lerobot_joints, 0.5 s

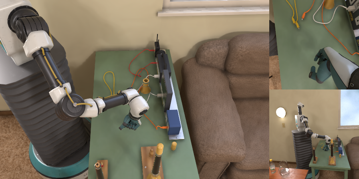R joints -16 54 87 67 -79 -14, 200 -490 814, -68 8 -73, 72 26 -64, 10, tips 17 29 106, 18 65 108, 6 43 74, -10 40 66, -21 40 59. Torso joints 449. Base. Camera -185 -1049 1922, 41 50 -76, 78 -63 1
{"j1.pos": -16.1, "j2.pos": 53.5, "j3.pos": 87.2, "j4.pos": 66.7, "j5.pos": -79.5, "j6.pos": -14.0, "grip.pos": 10, "thumb_x.pos": 17.4, "thumb_y.pos": 29.1, "thumb_z.pos": 106.4, "index_x.pos": 17.9, "index_y.pos": 64.7, "index_z.pos": 108.0, "middle_x.pos": 6.3, "middle_y.pos": 43.4, "middle_z.pos": 74.4, "ring_x.pos": -9.9, "ring_y.pos": 40.3, "ring_z.pos": 66.4, "little_x.pos": -21.1, "little_y.pos": 39.5, "little_z.pos": 59.1, "t1.pos": 449.3, "forward.pos": 0.0, "left.pos": 0.0, "turn_left.pos": 0.0}

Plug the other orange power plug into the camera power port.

{"j1.pos": -20.9, "j2.pos": 55.5, "j3.pos": 89.8, "j4.pos": 79.1, "j5.pos": -80.3, "j6.pos": -49.3, "grip.pos": 11, "thumb_x.pos": 17.3, "thumb_y.pos": 28.8, "thumb_z.pos": 107.0, "index_x.pos": 17.8, "index_y.pos": 64.7, "index_z.pos": 108.1, "middle_x.pos": 5.5, "middle_y.pos": 43.5, "middle_z.pos": 74.0, "ring_x.pos": -9.9, "ring_y.pos": 40.3, "ring_z.pos": 66.6, "little_x.pos": -21.5, "little_y.pos": 39.5, "little_z.pos": 58.4, "t1.pos": 449.3, "forward.pos": 0.1, "left.pos": 0.0, "turn_left.pos": 0.0}
